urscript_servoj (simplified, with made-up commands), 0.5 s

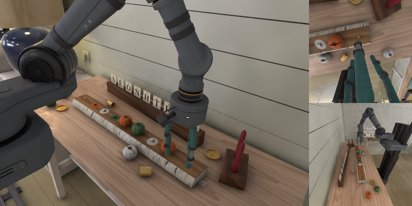R joints -6 54 38 113 -8 34 -90, 446 -242 120, 0 1 -100, 52 -86 -1, 71. Torso joints 839. Base. Camera 20 -493 570, 66 57 -49, 67 -74 3
servoj([-0.0994, 0.9497, 0.6569, 1.9775, -0.1363, 0.5973, -1.5622])
rq_move(114)
set_torso([0.839])
set_base([0.000, 0.000, 0.0000])

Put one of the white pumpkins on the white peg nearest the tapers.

servoj([0.1278, 0.9531, 0.7569, 1.8564, -0.1568, 0.6210, -1.7212])
